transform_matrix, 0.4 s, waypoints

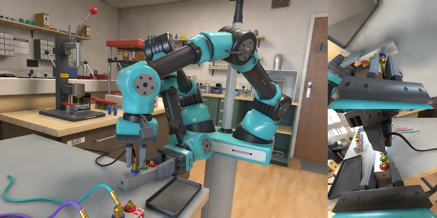R 694 -9 23, 96 -24 -12, -25 -97 0, 35. L 758 -33 59, 0 -1 -100, 60 -80 1, 19. Camera 1176 273 268, -86 -48 -15, -50 87 6
right matrix: 0.115 -0.245 0.963 0.694 -0.031 -0.969 -0.243 -0.009 0.993 -0.002 -0.119 0.023; gripper: 0.035
left matrix: 0.802 0.597 0.004 0.758 0.597 -0.802 -0.006 -0.033 0.000 0.007 -1.000 0.059; gripper: 0.019

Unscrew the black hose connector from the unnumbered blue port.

right matrix: 0.114 -0.244 0.963 0.695 -0.032 -0.970 -0.242 -0.009 0.993 -0.003 -0.118 0.022; gripper: 0.000
left matrix: 0.373 0.928 0.007 0.758 0.928 -0.373 -0.002 -0.032 0.001 0.007 -1.000 0.059; gripper: 0.008
